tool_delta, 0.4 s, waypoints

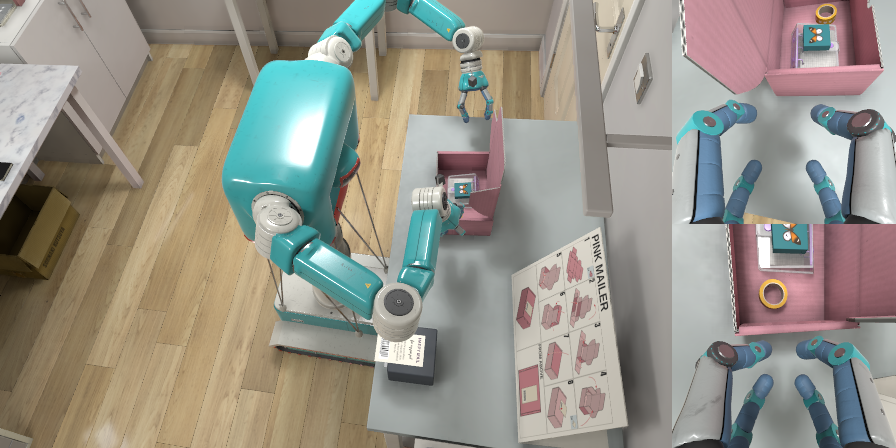R 147 1248 750, 31 91 27, 63 1 -77, 34, tips 0 -24 123, 24 0 123, 0 24 123, -24 0 123. L 257 1237 1100, 9 75 -65, -80 -34 -50, 66, tips 0 40 123, 40 0 123, 0 -40 123, -40 0 123. Base. Camera 2160, -11 85 52, 99 12 0

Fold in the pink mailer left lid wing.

R514477521472485494500t500500500i500500500m500500500r500500500 L533458505470517494501t500500500i500500500m500500500r500500500 B500500500
